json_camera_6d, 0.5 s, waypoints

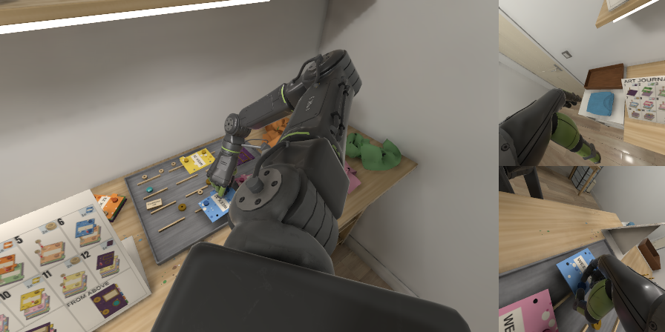R -76 83 730, -6 64 77, -43 68 -60, 5, tips 18 32 106, 19 60 108, 7 44 66, -10 42 59, -22 41 53. L -517 189 -57, 0 71 70, 97 18 -18, 96, tips 15 12 123, 21 -106 124, 4 -106 125, -13 -107 122, -28 -104 102. Base. Head -75 45. Camera 619, 0 -71 -70
{"right": {"position": [-0.076, 0.083, 0.730], "rotation": [0.900, 0.364, -0.240, -0.432, 0.675, -0.597], "gripper": 0.005, "thumb": [0.018, 0.032, 0.106], "index": [0.019, 0.060, 0.108], "middle": [0.007, 0.044, 0.066], "ring": [-0.010, 0.042, 0.059], "little": [-0.022, 0.041, 0.053]}, "left": {"position": [-0.517, 0.189, -0.057], "rotation": [0.258, -0.680, 0.687, 0.966, 0.180, -0.185], "gripper": 0.096, "thumb": [0.015, 0.012, 0.123], "index": [0.021, -0.106, 0.124], "middle": [0.004, -0.106, 0.125], "ring": [-0.013, -0.107, 0.122], "little": [-0.028, -0.104, 0.102]}, "base": [0.000, 0.000, 0.000], "head": [-1.309, 0.779]}

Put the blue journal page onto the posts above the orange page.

{"right": {"position": [-0.174, 0.058, 0.709], "rotation": [0.793, 0.480, -0.376, -0.608, 0.578, -0.545], "gripper": 0.000, "thumb": [0.019, 0.042, 0.102], "index": [0.020, 0.051, 0.103], "middle": [0.007, 0.045, 0.063], "ring": [-0.011, 0.043, 0.056], "little": [-0.022, 0.042, 0.051]}, "left": {"position": [-0.518, 0.189, -0.057], "rotation": [0.258, -0.680, 0.687, 0.966, 0.181, -0.184], "gripper": 0.096, "thumb": [0.015, 0.012, 0.123], "index": [0.021, -0.106, 0.124], "middle": [0.004, -0.106, 0.125], "ring": [-0.013, -0.107, 0.122], "little": [-0.028, -0.104, 0.102]}, "base": [0.000, 0.000, 0.000], "head": [-1.309, 0.779]}
